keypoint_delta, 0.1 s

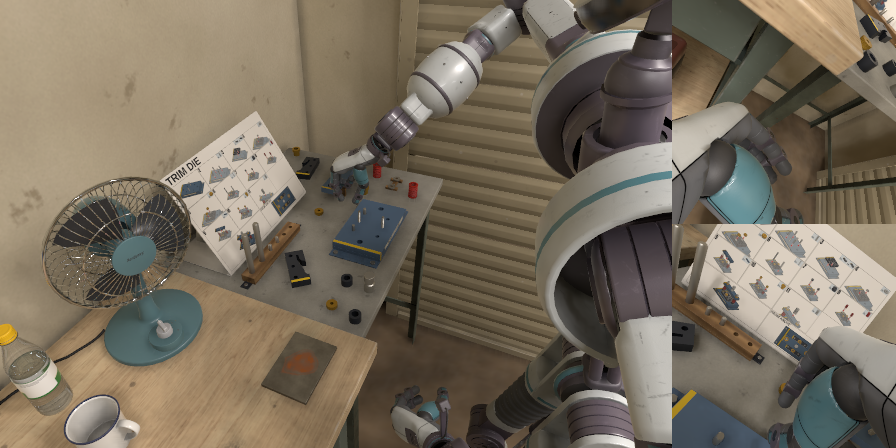R 8 728 1045, -3 100 1, -93 -4 36, 9, tips 21 37 153, 24 79 155, 8 54 92. L 168 917 547, 47 39 79, 84 -48 -25, 40, tips 21 -27 153, 30 -88 155, 6 -88 154. Base. Camera 1695, -2 62 78, 100 4 0

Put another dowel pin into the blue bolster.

R449501481506501501495501496t500500500i500499500m500500500 L499500500500500500500500500t499500500
